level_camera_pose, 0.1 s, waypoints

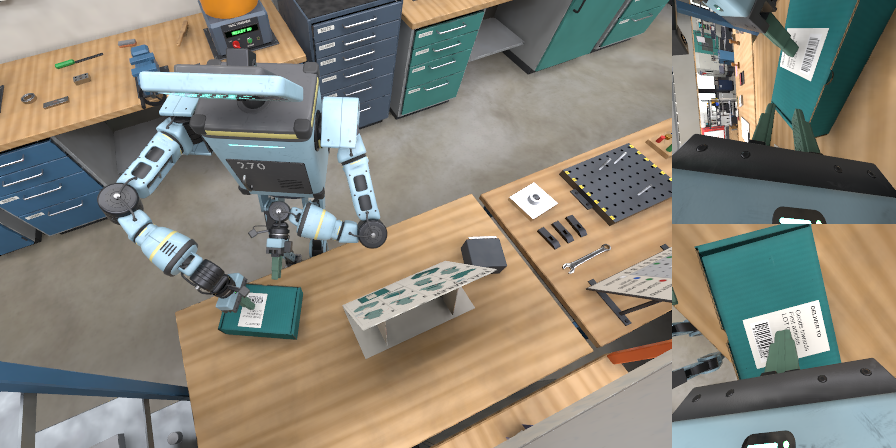R -321 1047 294, 36 92 -16, -13 -12 -98, 0. L -235 1004 382, -7 48 -87, 5 88 48, 25. Base. Camera 1151, -3 87 49, 100 4 0
R420762323536592484487488402000 L441751346493548413505588548025 B500500500

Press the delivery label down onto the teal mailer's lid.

R420764324536592484487488402000 L453747342493555417505584555033
